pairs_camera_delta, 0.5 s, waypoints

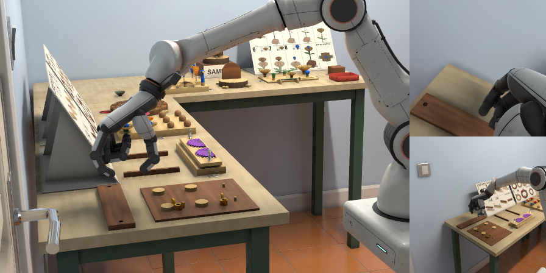R -178 86 1576, 11 99 3, -97 11 -22, 34, tips 22 28 162, 22 105 163, 9 62 105, -14 57 94, -31 55 84. Base. Camera 562, -3 -96 -26

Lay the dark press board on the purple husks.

position x=-35 y=+50 z=-6 rotation rx=-1.7 ry=+0.0 rz=+0.5 grip=-1 thumb thumb_x=+0 thumb_y=+0 thumb_z=+0 index index_x=+0 index_y=+0 index_z=+0 middle middle_x=+0 middle_y=+0 middle_z=+0 ring ring_x=+0 ring_y=+0 ring_z=+0 little little_x=+1 little_y=+0 little_z=-1 | base forward=+0 left=+0 turn_left=+0.0
